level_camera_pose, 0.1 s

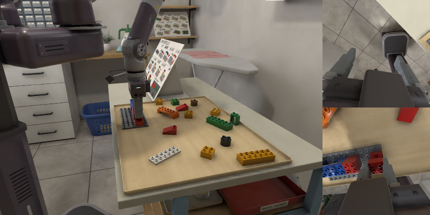R -90 305 723, 0 100 0, 23 0 -97, 31. L -411 50 1130, 0 100 -1, 68 0 -73, 94. Base. Camera 362, -1 37 93, 100 2 0
R478576431500600500523500403031 L397512533500600499568500427094 B500500500

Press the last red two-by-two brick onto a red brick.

R478577431500600500523500403019
